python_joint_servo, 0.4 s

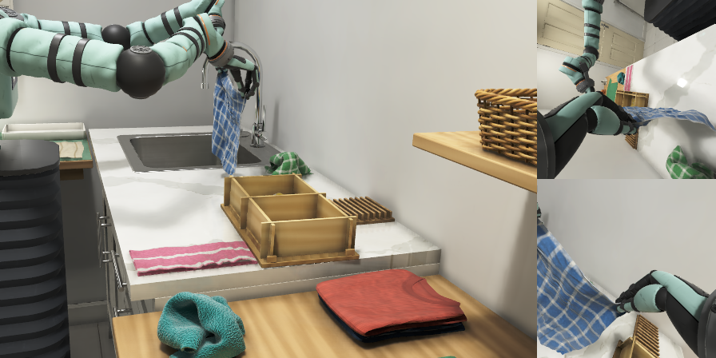R joints 71 44 -51 94 68 -80 88, 601 -81 258, 19 25 -95, 98 2 20, 0, tips 12 37 105, 19 44 106, 3 43 106. L joints 78 33 -30 53 133 -114 -57, 597 114 299, 37 -20 -91, 49 87 1, 0, tips 12 -36 105, 18 -44 106, 4 -40 106. Torso joints 361. Base. Camera 167 -1450 443, 33 90 -27, 94 -34 3
right.servo_j([1.239, 0.762, -0.896, 1.637, 1.186, -1.394, 1.532])
right.gripper.move(0.000)
right.move_thumb(0.012, 0.037, 0.105)
right.move_index(0.019, 0.044, 0.106)
right.move_middle(0.003, 0.043, 0.106)
left.servo_j([1.360, 0.576, -0.523, 0.919, 2.325, -1.986, -0.994])
left.gripper.move(0.000)
left.move_thumb(0.012, -0.036, 0.105)
left.move_index(0.018, -0.044, 0.106)
left.move_middle(0.004, -0.040, 0.106)
torso.move(0.361)
base.move(0.000, 0.000, 0.000)

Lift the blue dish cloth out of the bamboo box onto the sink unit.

right.servo_j([1.369, 0.685, -0.970, 1.537, 1.151, -1.583, 1.568])
right.move_thumb(0.014, 0.050, 0.101)
right.move_index(0.017, 0.035, 0.103)
right.move_middle(0.004, 0.039, 0.103)
left.servo_j([1.357, 0.541, -0.488, 0.828, 2.221, -1.919, -1.167])
left.move_thumb(0.014, -0.051, 0.100)
left.move_index(0.017, -0.036, 0.103)
left.move_middle(0.004, -0.035, 0.104)
